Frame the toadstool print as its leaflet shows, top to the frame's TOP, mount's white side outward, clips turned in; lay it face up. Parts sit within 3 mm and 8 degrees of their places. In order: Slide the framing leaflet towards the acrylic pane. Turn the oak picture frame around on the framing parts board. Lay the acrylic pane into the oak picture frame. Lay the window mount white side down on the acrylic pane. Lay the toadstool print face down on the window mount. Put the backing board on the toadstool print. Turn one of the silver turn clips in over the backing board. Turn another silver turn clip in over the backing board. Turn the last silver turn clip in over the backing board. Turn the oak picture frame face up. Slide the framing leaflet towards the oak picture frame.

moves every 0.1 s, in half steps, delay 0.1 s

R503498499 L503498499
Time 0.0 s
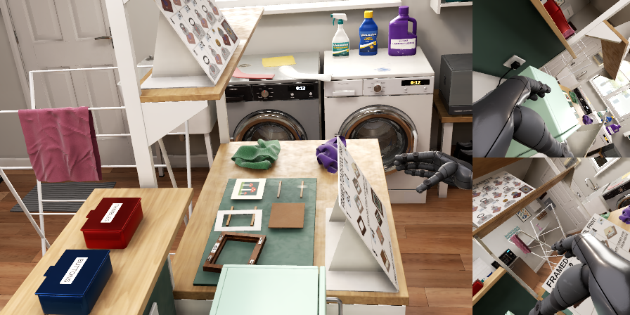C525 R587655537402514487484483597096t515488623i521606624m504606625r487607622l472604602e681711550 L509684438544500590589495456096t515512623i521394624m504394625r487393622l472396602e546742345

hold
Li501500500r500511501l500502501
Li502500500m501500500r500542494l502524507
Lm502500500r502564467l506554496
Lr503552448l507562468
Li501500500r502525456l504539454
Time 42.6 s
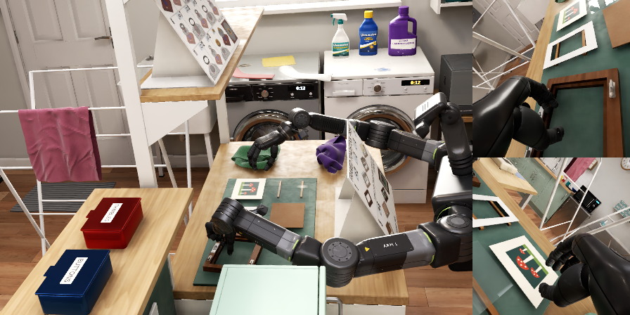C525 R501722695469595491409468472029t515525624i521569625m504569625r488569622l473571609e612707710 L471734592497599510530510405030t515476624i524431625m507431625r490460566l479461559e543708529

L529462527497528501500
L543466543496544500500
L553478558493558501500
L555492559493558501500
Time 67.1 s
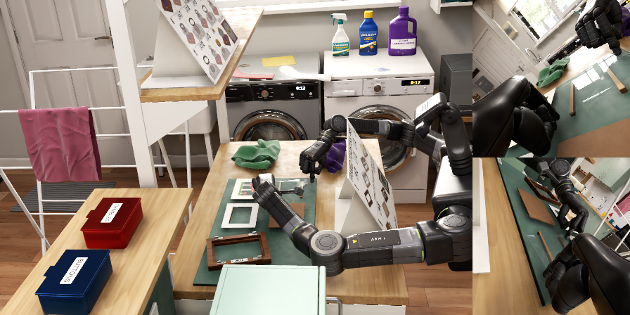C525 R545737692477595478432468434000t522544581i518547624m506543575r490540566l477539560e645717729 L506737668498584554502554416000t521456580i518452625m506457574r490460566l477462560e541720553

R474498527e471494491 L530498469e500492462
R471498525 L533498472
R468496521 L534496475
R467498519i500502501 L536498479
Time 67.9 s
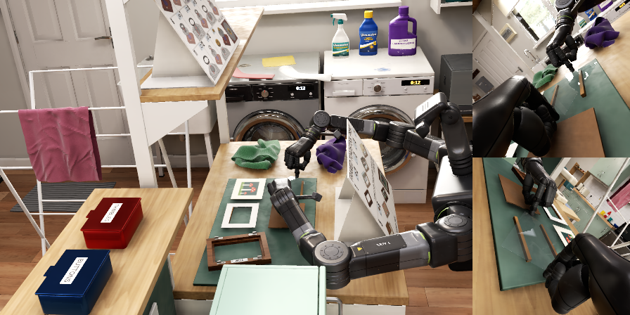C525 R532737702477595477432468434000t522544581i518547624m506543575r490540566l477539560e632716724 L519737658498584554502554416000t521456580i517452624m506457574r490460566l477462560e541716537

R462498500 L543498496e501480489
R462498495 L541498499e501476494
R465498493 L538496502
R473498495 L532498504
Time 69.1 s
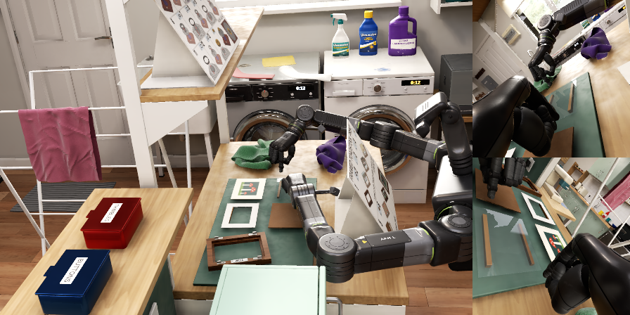C525 R519730705477595478432468434000t522544581i518548625m506543575r490540566l477539560e617710714 L528731654493584555508555417000t521456580i517452625m506457574r490460566l477462560e543705530

R495478497 L435478486509456505500e496556500
R497486496 L424476484511450506500e494580511
R499492497 L410474481512442507500e496572520
L401468481515436510500e495554536
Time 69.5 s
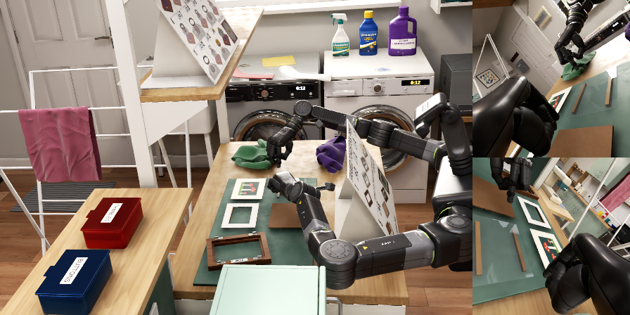C525 R517726705477595478432468434000t522544581i518548625m506543575r490540566l477539560e614707712 L514726651474580554530560426000t521456580i517452625m506457574r490460566l477462560e543712530

L405472483515436510500e494542545
L417476485512444507500
L438480489509456505500
L459488492504472505500
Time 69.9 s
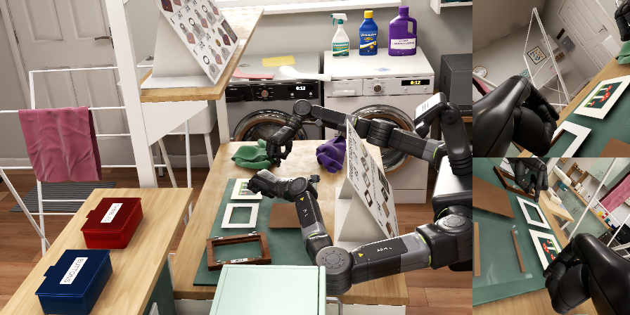C525 R517725705477595478432468434000t522544581i518548625m506543575r490540566l477539560e614706712 L493720648448573545554568451000t521456580i517452625m506457574r490460566l477462560e542720537

L480492496503484504500
hold
hold
hold
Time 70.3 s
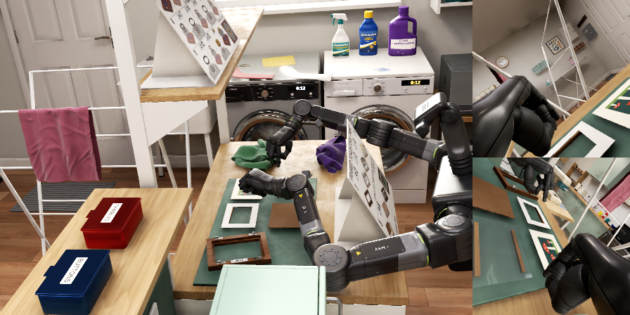C525 R517726705477595478432468434000t522544581i518548625m506543575r490540566l477539560e614706712 L487719646441571539559571461000t521456580i517452625m506457574r490460566l477462560e541722542

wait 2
L501496498t499500508i499491502m500500504
Lt498508530i500472505m499496522
Lt495533542i502457503m499475542l501500500
Lt495551534i504455500m500451544
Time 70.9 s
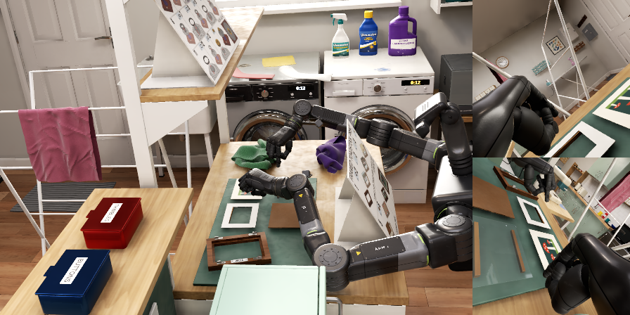C525 R517726705477595478432468434000t522544581i518548625m506543575r490540566l477539560e614706712 L487719647441571539559571461000t520458599i517438628m505456588r490460566l477462560e541722542

Lt496546516i506467496m501443529l501499500
Lt498529501i504480496m501466510
Li503490497m501480501
hold
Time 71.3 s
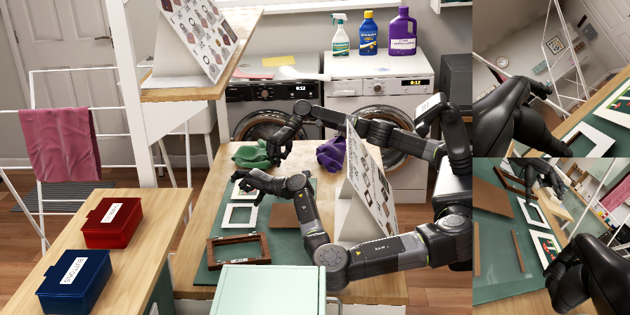C525 R517726705477595478432468434000t522544581i518548625m506543575r490540566l477539560e614706712 L487719646441571539559571461095t515509624i522397625m506401626r490460566l478461560e541722542

Lt500502499m500494499
L503496499501502503500t500501500i501498499m500499499
R504498497500502500500 L510486503499506511500
R506496497499504502500 L519472508494512524500t500497501i501500500m500502500
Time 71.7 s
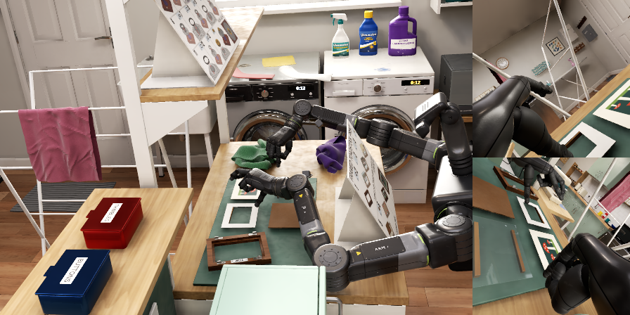C525 R517726705477595478432468434000t522544581i518548625m506543575r490540566l477539560e614706712 L487718647440570540557572460096t515512623i523398625m506394625r490460566l478461560e541722541

R509496496501508503500e520502518 L534450516490524544500m500503500
R512494495500512504500 L549432524487534563500t500494501i500500499m500503500
R513494493500514504500 L560426523485538574500i500501499m500505500e502490476
R513496493500514504500 L566430524484540577500t500494500i500501499m500506500
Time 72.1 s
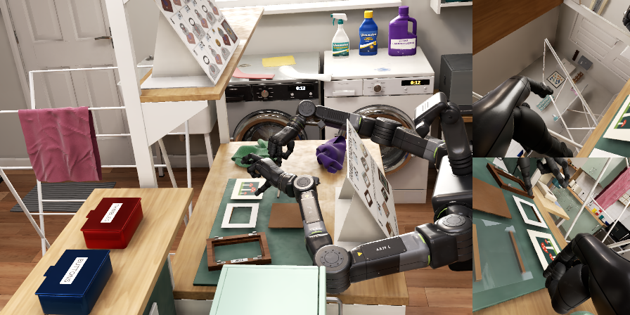C525 R519725704473594480428467440000t522544581i518548625m506543575r490540566l477539560e620708717 L496705652425545549513583445091t515506624i523402627m506398625r490460566l478461560e542720537

R511496492500514504500 L572440523480540580500t500496500i500499499m500506500
R511494492499514506500 L577448521480538580500t500495500i500500498m500505500
R513496493497514505500 L581462518477536581500t500498500i500500498m500501500
R513496493498514504500 L584474518475536580500t500494501i500495499m500503501r500500499l501500499
